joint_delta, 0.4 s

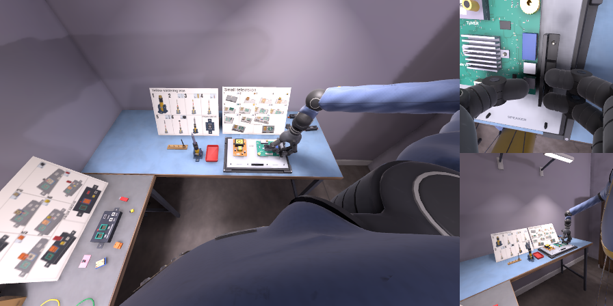R joints 89 84 -115 119 -59 -7 -124, 511 -513 829, 6 16 -98, -40 -90 -17, 16, tips 0 -20 159, 15 18 160, -15 19 160. Torso joints 766. Base. Head -22 54. Camera 121 -37 1572, 54 -22 -81, -37 -93 0

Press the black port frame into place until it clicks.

R491495497493512497497501t500500500i500500501m500500500 B500500500
